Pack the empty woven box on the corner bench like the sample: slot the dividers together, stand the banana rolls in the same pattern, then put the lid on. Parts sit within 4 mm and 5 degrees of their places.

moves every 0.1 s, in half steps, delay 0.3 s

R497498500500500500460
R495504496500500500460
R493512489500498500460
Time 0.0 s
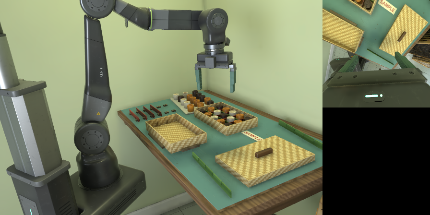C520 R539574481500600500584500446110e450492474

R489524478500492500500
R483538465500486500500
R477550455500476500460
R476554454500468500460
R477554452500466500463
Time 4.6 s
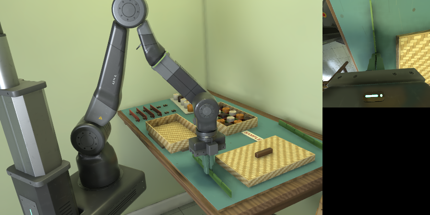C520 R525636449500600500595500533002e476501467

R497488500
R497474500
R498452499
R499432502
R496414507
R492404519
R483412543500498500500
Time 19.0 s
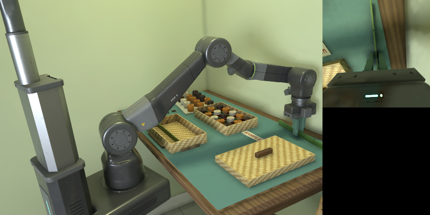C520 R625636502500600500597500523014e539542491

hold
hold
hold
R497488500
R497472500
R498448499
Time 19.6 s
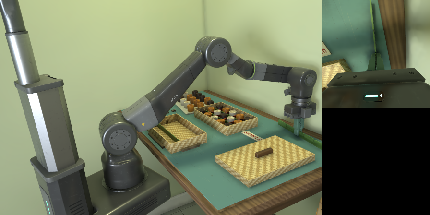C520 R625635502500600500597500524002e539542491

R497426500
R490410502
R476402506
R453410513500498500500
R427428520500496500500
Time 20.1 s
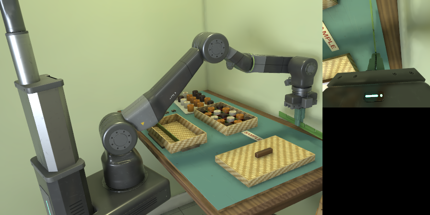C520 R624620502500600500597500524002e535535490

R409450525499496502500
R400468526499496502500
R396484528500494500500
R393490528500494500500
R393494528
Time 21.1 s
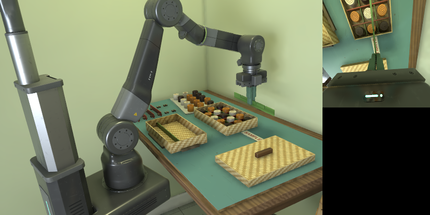C520 R575602515500600501595499532002e495502488

R396498528500496500500
R395498530500494500500
R393498528502494501500
R395498527502496501500
R396498525502496501500
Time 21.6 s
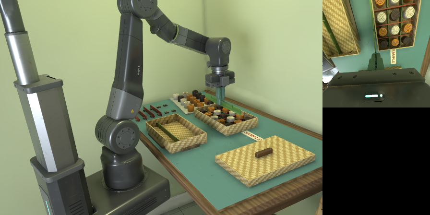C520 R545602522501600500593500536002e476495484

R397498526502496501500
R405498527499496502500
R416500523
R436500517
R459498512502500501500
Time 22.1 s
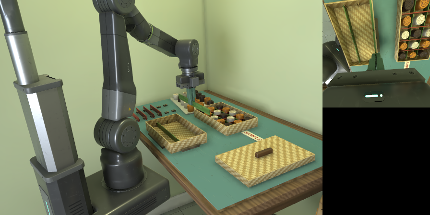C520 R517602529501600500592500540002e461491477

R476498506
R490500502
R497500500
hold
hold
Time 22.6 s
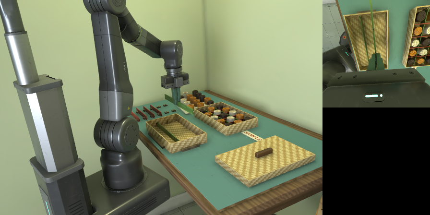C520 R506602532500600500592500540002e457490474

hold
hold
R501500498
hold
hold
R500500500
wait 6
R498512499
R497526500503500500500
R499544502504500501500
R499556502504500501500
R499560502504500501500
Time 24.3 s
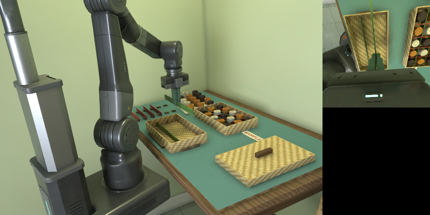C520 R506603532500600500592500540002e457490474

R499556502
R500546500502500501500
R498534499502500501500
R500522497
R500516497
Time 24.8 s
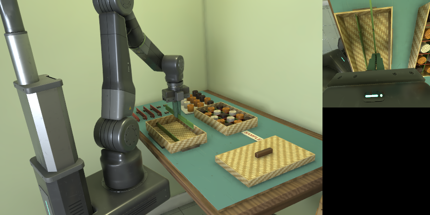C520 R505619532499600503592500540002e464493486

R501510496
R502506494
R502506494
R500508497
R500510497
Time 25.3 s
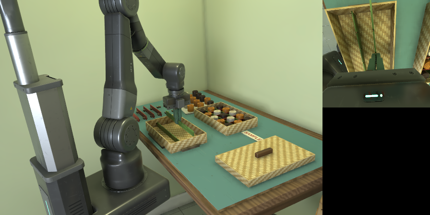C520 R506624532498600504592500540002e466494489

R500512497498500499500
R498514499496500499500
R498518499494500498500
R500522500
R500524500
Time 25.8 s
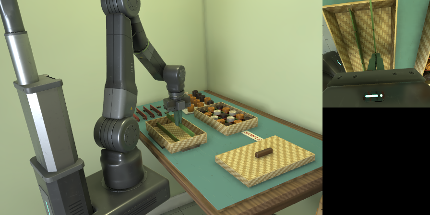C520 R506627532499600503592500540002e467494491

R500522500
R498520499
R498514499
R500506500
hold
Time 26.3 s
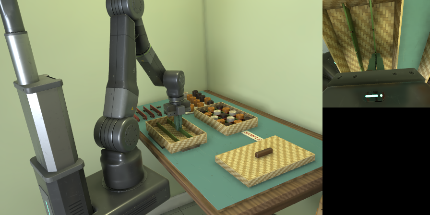C520 R506633532500600500592500540002e470497498

hold
R500504500500500500512
hold
hold
hold
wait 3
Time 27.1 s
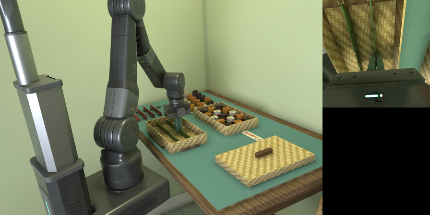C520 R506635532500600500592500540014e470498499

hold
R500486497
R500472497
R498450499
R497432503
R492426516
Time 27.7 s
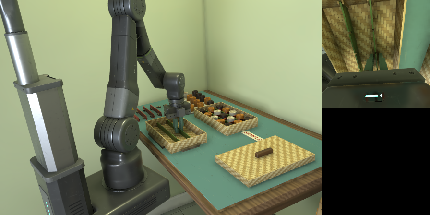C520 R506633532500600500592500540014e469496496

R482430534
R467446561
R458464582
R452478593
R449488596
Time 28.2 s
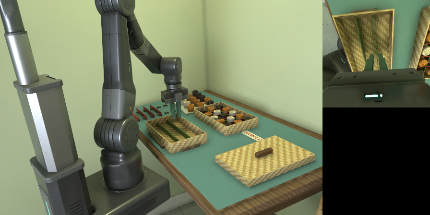C520 R503615537500600500592500540014e461492485

R451496597
R452500595
R450504594
R450510594
R452522593
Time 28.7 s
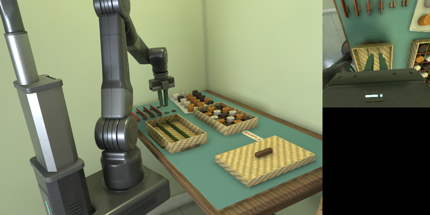C520 R489611564500600500592500540014e458496499

R457536586
R465552570
R475560549
R485554527
R495540509
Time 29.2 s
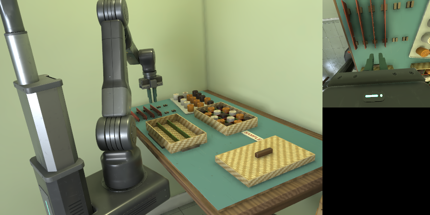C520 R475617589500600500592500540014e454505519

R498524499
R500510497
hold
hold
hold
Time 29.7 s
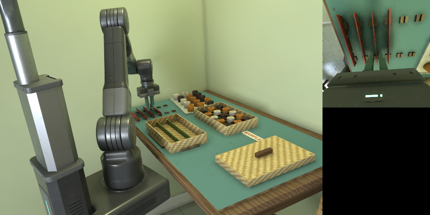C520 R472629594500600500592500540014e453510526

R500500497
hold
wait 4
R496504507
R492510519
R487518528
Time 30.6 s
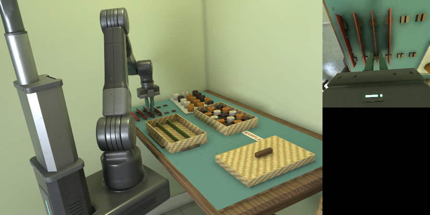C520 R472630594500600500592500540014e453510526

R487524528
R489520522
R493512515
R496504507
R499502502
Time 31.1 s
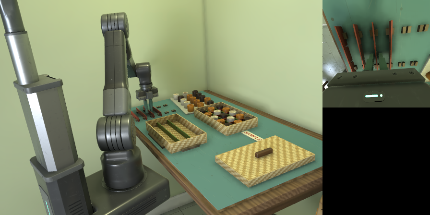C520 R469635601500600500592500540014e452516533

hold
hold
R500498497500500500486
hold
hold
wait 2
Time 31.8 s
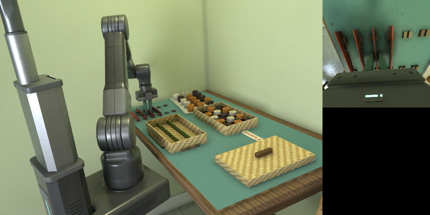C520 R468636603500600500592500540014e452517534

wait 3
R500498497
hold
hold
R500486497
R500472497
R500450497
R501432496
R505422488500502500500
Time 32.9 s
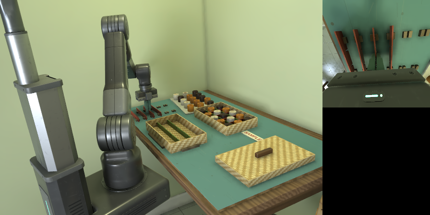C520 R468634603500600500592500540002e452515533

R508424478500508500500
R515440457500520500500
R521458440498530499500
R525472435500534500500
R524482437500536500500
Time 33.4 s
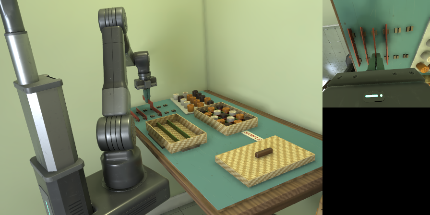C520 R470616599500600500593500536002e453506521

R524488437500538500500
R524492437500538500500
R526494438500536500500
R526496438498536499500
R525498435498536499500
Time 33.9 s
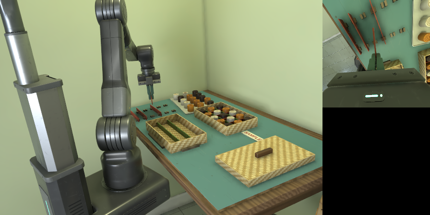C520 R477610582500600501600500502002e455499507

R524498437500536500500
R524498437500536500500
R524500437500536500500
R526500438500538500500
R526498438500538500500
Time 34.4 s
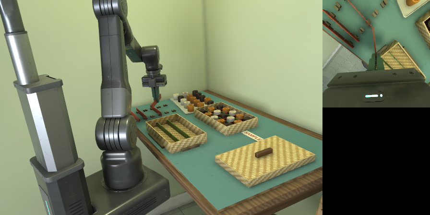C520 R484609565500600500594500467002e457495495

R524500437500536500500
R524500437500536500500
R526500438498536499500
R526502438497536500500
R526504438500536500500
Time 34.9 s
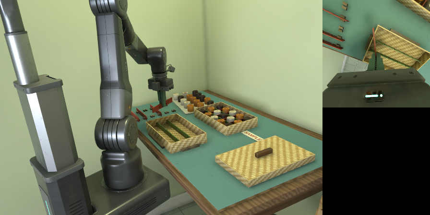C520 R491610550500600501579500439002e457492486

R524508437500536500500
R524512434500532500500
R525518435498526499500
R520522451498516499500
R511524471
